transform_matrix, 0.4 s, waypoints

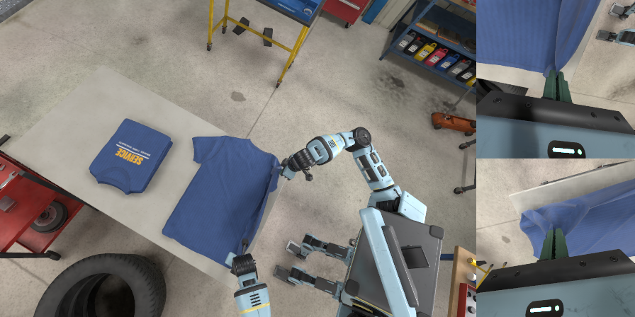R 548 -198 1005, 11 0 -99, 0 100 0, 3. L 545 258 899, 1 -1 -100, -100 -2 -1, 3. Base. Camera 705 311 2043, 5 -40 -91, -87 -47 15
right matrix: -0.993 -0.002 0.114 0.548 -0.002 1.000 -0.001 -0.198 -0.114 -0.002 -0.993 1.005; gripper: 0.003
left matrix: 0.018 -1.000 0.006 0.545 -1.000 -0.018 -0.012 0.258 0.012 -0.006 -1.000 0.899; gripper: 0.003
base: 0.000 0.000 0.000

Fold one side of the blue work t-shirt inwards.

right matrix: -0.976 -0.002 0.217 0.623 -0.003 1.000 -0.002 -0.199 -0.217 -0.002 -0.976 0.983; gripper: 0.000
left matrix: 0.017 -1.000 0.006 0.571 -1.000 -0.017 -0.012 0.259 0.012 -0.006 -1.000 0.892; gripper: 0.001
